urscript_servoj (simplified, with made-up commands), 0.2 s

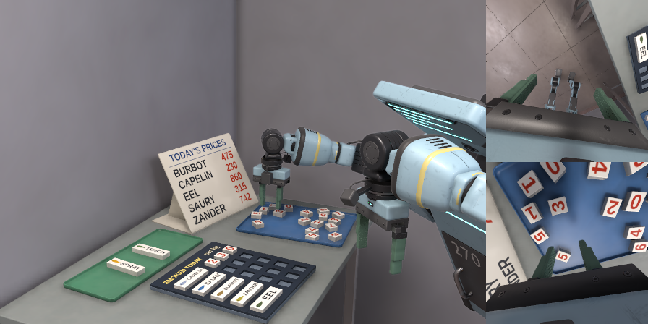R joints -15 80 56 81 81 -101 -60, 337 -705 72, 1 0 -100, -68 74 0, 46. L joints 145 23 -89 101 -63 96 -100, 428 62 249, 0 0 -100, 0 -100 0, 110. Torso joints 392. Base. Camera 1025 956 741, -32 -90 -28, -94 33 0
right: servoj([-0.2576, 1.3938, 0.9701, 1.4107, 1.4094, -1.7542, -1.0525])
right: rq_move(148)
left: servoj([2.5347, 0.4076, -1.5516, 1.7715, -1.0983, 1.6812, -1.7459])
left: rq_move(0)
set_torso([0.392])
set_base([0.000, 0.000, 0.0000])

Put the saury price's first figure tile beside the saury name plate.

right: servoj([-0.2546, 1.3330, 1.0193, 1.3474, 1.3352, -1.7786, -1.1765])
left: servoj([2.5351, 0.4071, -1.5517, 1.7703, -1.0984, 1.6820, -1.7465])
set_base([0.000, 0.000, 0.0001])
